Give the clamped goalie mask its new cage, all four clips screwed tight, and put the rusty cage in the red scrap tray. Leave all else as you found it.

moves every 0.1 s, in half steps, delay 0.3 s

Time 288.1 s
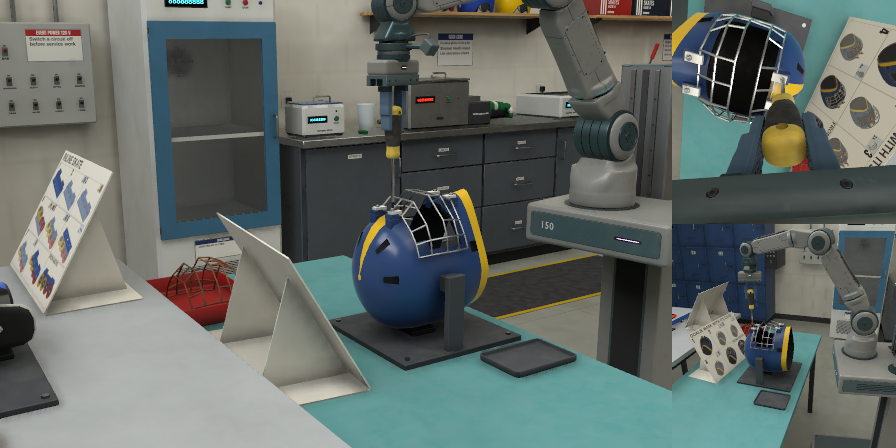C512 R525532622499600499417499444031e608461654

R502506499499526498500
hold
hold
R500506500499548498500
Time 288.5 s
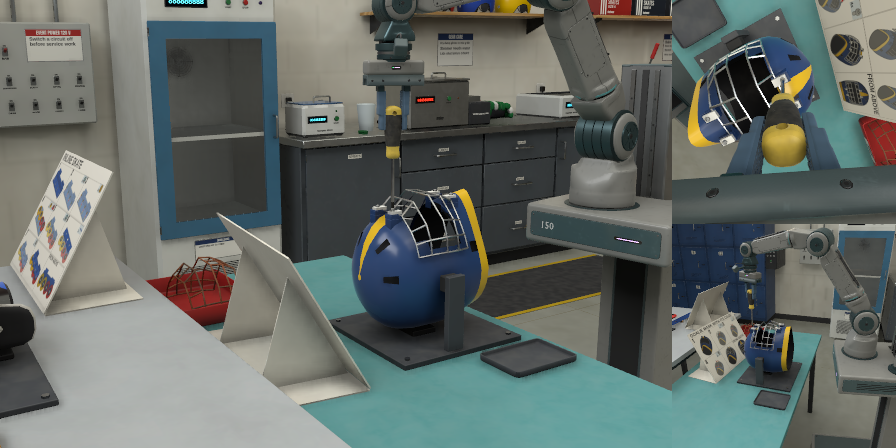C512 R525532623499600500401499488031e609462652

R500506500499596498500
R500506500499616498500
R500508500499616498500e507508474
R502508499499618498500e507510471
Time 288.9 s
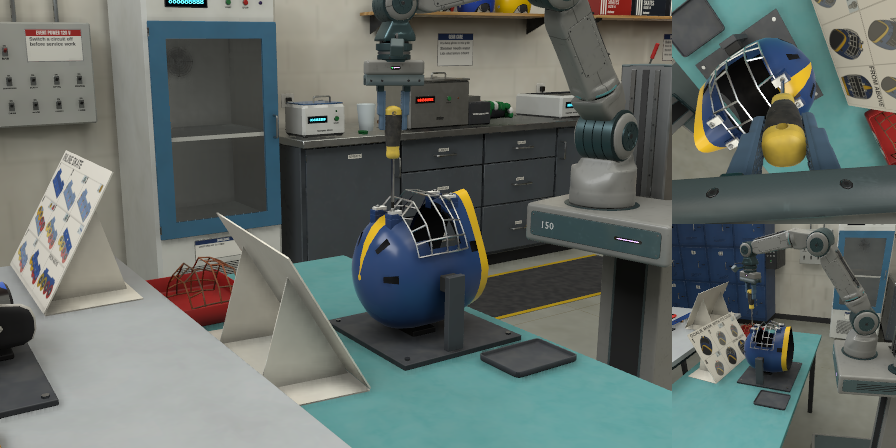C512 R525532623499600500401499512031e610462650

R502508499499618498500e508510472
R502508499499618498500
R502508499499618498500
R502508499499618498500
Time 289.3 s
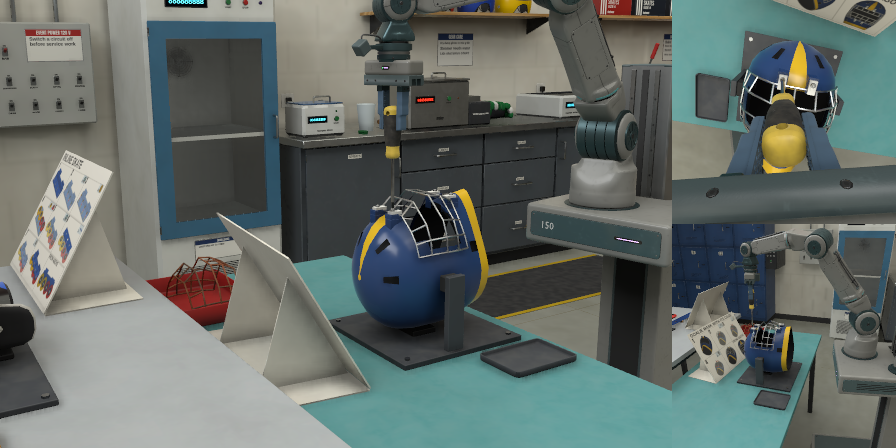C512 R526532623499600500452499588031e611463645

R502508499499618498500
R502508499499618498500
R502510496499618498500e506518464
R502510496502618499500
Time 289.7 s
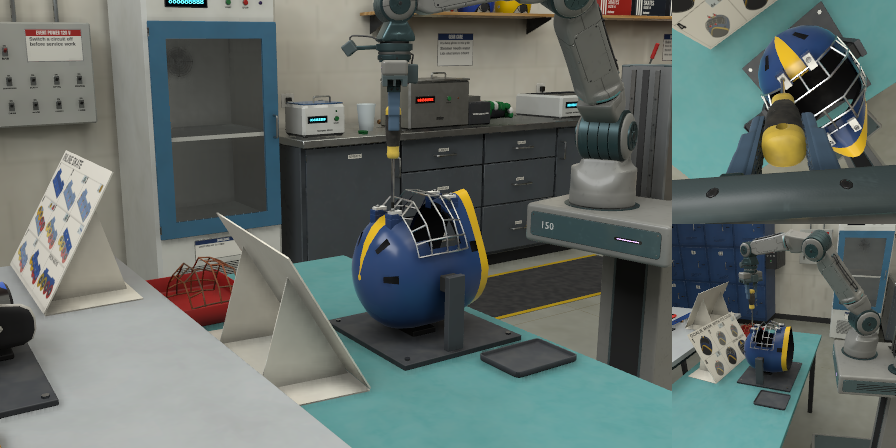C512 R526532623499600500525500597031e613465640

R502510496502618499500
R500510497500618497500
R499510498499618498500
R500510497500618497500e502528462
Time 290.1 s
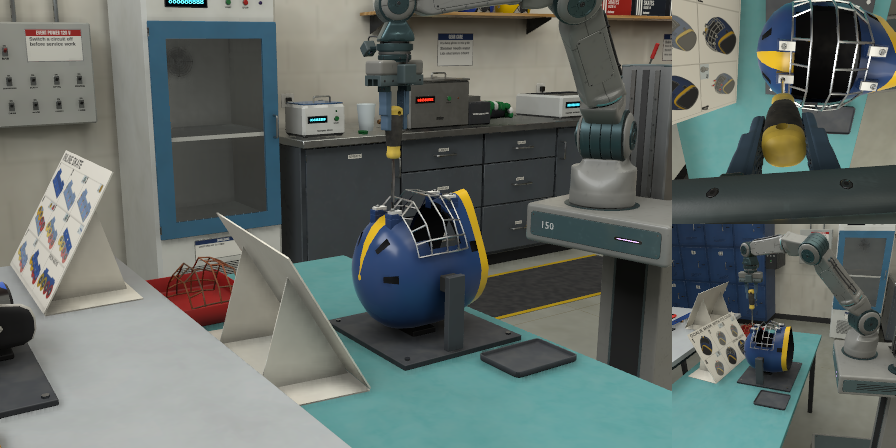C512 R526532623499600500590500544031e614469634

R500510497502618499500
R500510497502618499500
R500510497502610499500
R500502497500570497500
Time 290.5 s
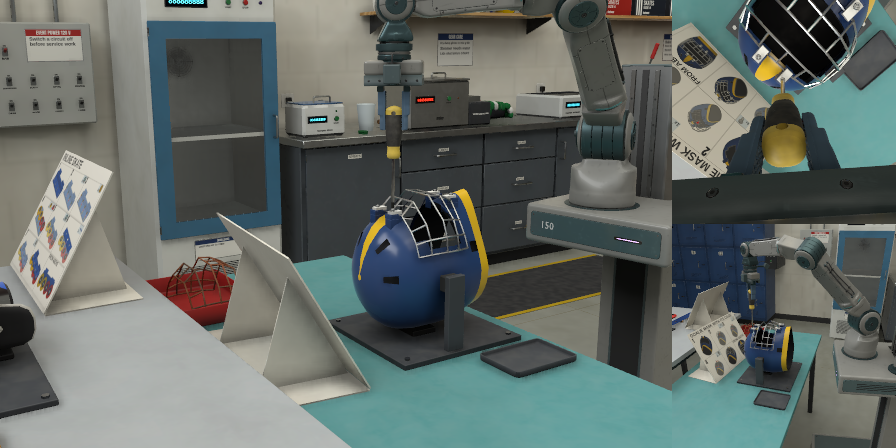C512 R526532623500600499592500461031e614473627

R502494499500520497500
R501492502500458497500
R503492503499410498500
R501496502500388500500e500478526
